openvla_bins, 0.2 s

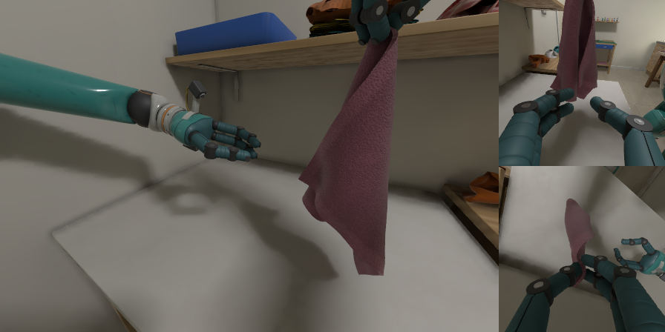R 143 -152 178, -8 81 58, -99 -2 -10, 0, tips 0 -6 147, 12 7 147, -12 6 148. L -5 -26 291, 89 39 -24, -39 38 -84, 22, tips 0 20 146, 12 -19 146, -12 -19 147. Base. Head 26 24. Camera 1074, 0 -91 -41

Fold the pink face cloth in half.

128 128 128 128 122 125 1 128 128 128 128 128 128 128 128 128 131 129 126 125 131 126 44 128 128 128 128 128 128 128 128 128 128 128 128 128 128
